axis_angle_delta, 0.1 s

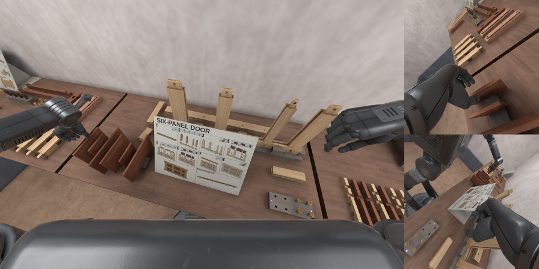R 233 -349 368, 0 0 -100, 7 100 0, 11, tips 15 29 124, 15 65 125, 6 44 74, -10 40 66, -21 39 59. L 422 556 159, -1 0 -100, -25 -97 0, 30, tips 15 -24 124, 21 -69 125, 4 -69 125, -13 -70 122, -28 -72 109. Base. Head 0 55. Camera 62 0 675, 57 0 -82, 0 -100 0

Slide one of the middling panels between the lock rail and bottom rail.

right position: 0.0 0.0 0.0; thumb: 0.0 0.0 0.0; index: 0.0 0.0 0.0; middle: 0.0 0.0 0.0; ring: 0.0 0.0 0.0; little: 0.0 0.0 0.0
left position: 0.0 0.0 -3.0; rotation: -0.03 -0.89 0.46 0.1; gripper: 3.0; thumb: 0.0 0.0 0.0; index: 0.0 0.0 0.0; middle: 0.0 0.0 0.0
base: 0.0 0.0 0.0
